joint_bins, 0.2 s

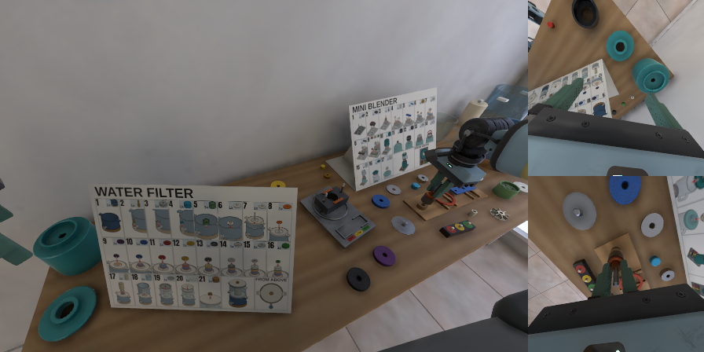R joints 112 69 -97 61 -86 77 -94, 510 -626 91, 1 0 -100, 100 -8 1, 17. L joints 143 64 -105 110 -77 94 -5, 460 342 269, 0 0 -100, 77 64 0, 110. Torso joints 392. Base. Head -12 43. Camera 201 -18 560, 71 -16 -69, -21 -98 0

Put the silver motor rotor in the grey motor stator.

139 131 132 136 123 143 133 29 128 128 128 128 128 128 128 255 128 128 128 128 128 128
